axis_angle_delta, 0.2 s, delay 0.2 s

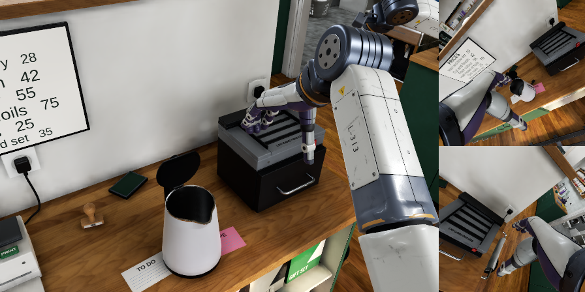R 578 2 412, 0 0 -100, 100 0 0, 96, tips 15 -12 123, 21 106 124, 4 106 125, -13 107 122, -28 104 102. L 352 406 463, -1 0 -100, -100 -5 1, 96, tips 15 12 123, 21 -106 124, 4 -106 125, -13 -107 122, -28 -104 102. Camera -33 805 847, 66 -45 -59, -55 -84 3

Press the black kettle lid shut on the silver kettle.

right position: 0.0 0.0 0.0
left position: 7.9 4.0 -3.8; rotation: 0.15 -0.19 0.97 2.8
